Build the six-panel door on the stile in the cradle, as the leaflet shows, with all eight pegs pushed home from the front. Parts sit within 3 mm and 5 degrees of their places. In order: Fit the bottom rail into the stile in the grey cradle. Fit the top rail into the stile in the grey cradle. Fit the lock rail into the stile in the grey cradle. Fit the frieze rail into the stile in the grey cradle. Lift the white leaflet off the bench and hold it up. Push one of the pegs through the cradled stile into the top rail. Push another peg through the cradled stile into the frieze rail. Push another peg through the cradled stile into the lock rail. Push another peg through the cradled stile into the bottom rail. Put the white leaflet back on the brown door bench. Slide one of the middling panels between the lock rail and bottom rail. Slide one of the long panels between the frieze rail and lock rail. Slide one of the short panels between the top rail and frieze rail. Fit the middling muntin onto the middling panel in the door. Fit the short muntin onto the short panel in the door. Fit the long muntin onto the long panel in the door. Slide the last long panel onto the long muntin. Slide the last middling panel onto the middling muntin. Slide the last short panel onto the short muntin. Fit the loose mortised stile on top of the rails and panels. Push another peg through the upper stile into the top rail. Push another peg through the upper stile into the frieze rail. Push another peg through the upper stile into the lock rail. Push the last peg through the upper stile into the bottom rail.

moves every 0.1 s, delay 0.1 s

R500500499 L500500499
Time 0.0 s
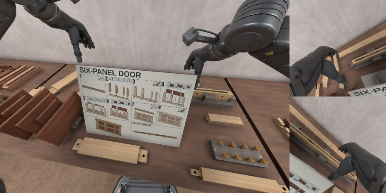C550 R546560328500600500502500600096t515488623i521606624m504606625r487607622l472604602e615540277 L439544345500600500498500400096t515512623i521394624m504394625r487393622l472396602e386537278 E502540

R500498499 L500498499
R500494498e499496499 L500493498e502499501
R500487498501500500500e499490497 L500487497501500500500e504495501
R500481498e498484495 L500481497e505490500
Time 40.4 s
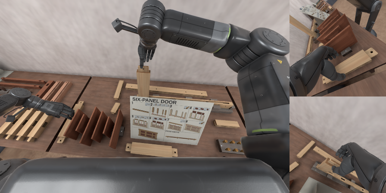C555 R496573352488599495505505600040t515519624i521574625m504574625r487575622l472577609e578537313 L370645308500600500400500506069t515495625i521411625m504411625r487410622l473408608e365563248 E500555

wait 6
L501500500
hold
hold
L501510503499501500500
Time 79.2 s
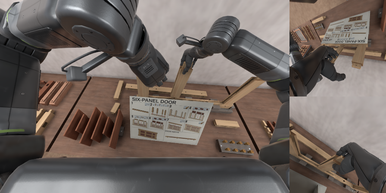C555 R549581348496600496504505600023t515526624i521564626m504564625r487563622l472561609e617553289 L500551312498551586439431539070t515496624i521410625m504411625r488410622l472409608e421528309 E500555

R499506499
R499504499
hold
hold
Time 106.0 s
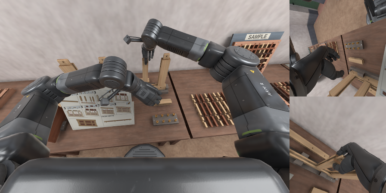C555 R500589379501600500489500599022t515529624i521566626m504566626r488560621l472562609e572550315 L504592315518574564425468558046t515484624i521423625m504422626r487422621l472420609e406571302 E500555

hold
R501502499
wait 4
Rt500513496i500491497m500495498
Rt499500500i500499500m500499500
Rt500499500i500501500m500501500r500501500l500501500
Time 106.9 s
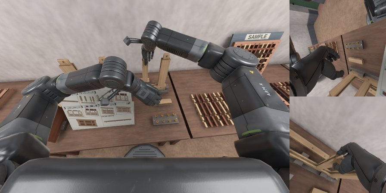C555 R500590378501600501489499599023t515529624i521566625m504566626r488560621l472562609e572550315 L504592315518574564425468558046t515484624i521423625m504422626r487422621l472420609e406571303 E500555

Rt500499500i500502500m500502500r500502500l500502500
Rt500499500i500502500m500503500r500503500l500503500
Rt500498500i500503500m500503500r500504500l500504500
Rt500492500i500507500m500507500r500511500l500510500
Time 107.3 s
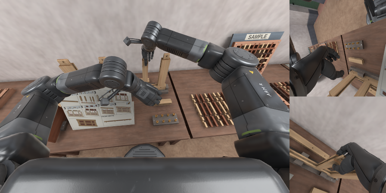C555 R500590378501600501489499599028t515526624i521568626m504569626r488561621l472564609e572551315 L504592315518574564425468558046t515484624i521423625m504422626r487422621l472420609e406571302 E500555

Rt500493500i500505500m500505500r500511500l500511500
Rr500509500l500509500
Rt500499500
hold
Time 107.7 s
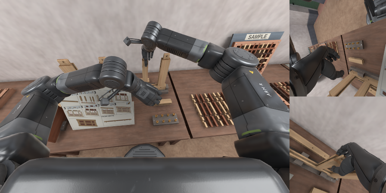C555 R500590378501600501489499599040t515519624i521574626m504575626r488573621l472575609e572551315 L504592315518574564425468558046t515484624i521423625m504422626r487422621l472420609e406571302 E500555

hold
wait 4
R500488499 L479498504495494499500t500495500i500505500m500505499r500505500l500505500
R500475499e498483500 L458496509490488498500t501492499i500504499m500503499
R499463499 L447495509488485497500t500498500i500502500r500501500l500502500
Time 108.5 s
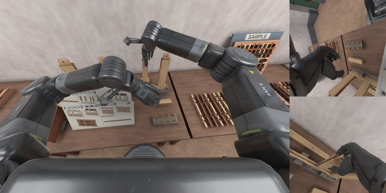C555 R500589378501600501489499599040t515519624i521574626m504575626r488575621l472577609e571550315 L501592315517576563423470556044t515483624i521424625m504423626r487423621l472421609e404571301 E500555

R499457497501500499500 L448494507488485498500t500496500i500502500m500501500r500501500l500501500
R504453495505498499500 L452495506488484499500t501488497i499507499m500504499r500501500
R510452491511495499500 L455495507488484500500t500498500i500501500m500501500
R520461484515494498500 L459496506488484500500t499504501m500501501
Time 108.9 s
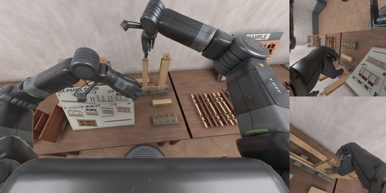C555 R500573378501600504488496599040t515519624i521574626m504575626r488575621l472577609e572541315 L480590318507585552411481543032t516475624i521429625m504427625r487426621l472425609e387569288 E500555

R530472477517493498500 L461495506488483501500m500500501
R540484472516495499500e554499479 L463495506489483502500
R546493469514497500500e557501473 L465496507490483502500t500501500
R549498469509500501500 L467497507490483502500
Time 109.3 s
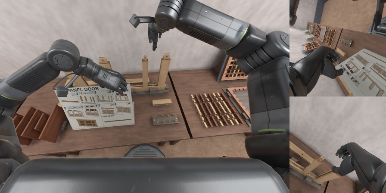C555 R509560372502597524480477595040t515519624i521574626m504575626r488575621l472577609e589538309 L464589320498592539404487526035t515478625i521428625m504428625r487427621l472425609e378565278 E500555

R550500470505503502500 L469496507490483502500
R551502472501505502500 L470497508490483502500
R551503473498507502500 L472497508491483503500
R551503474495509502500 L474497508491482503500
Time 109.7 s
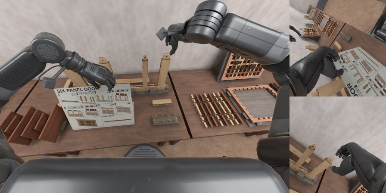C555 R531559359501593536483465592040t515519624i521574626m504575626r488575621l472577609e610541296 L449587323487597521401487501036t515478625i521428625m504428625r487427621l472425609e373561272 E500555

R551502474494510503500e532499462 L476497508491482503500
R551501475492511503500 L478499508492482503500
R552499476490513503500 L479499509492482503500
R552499476489513503500 L481499510493482503500
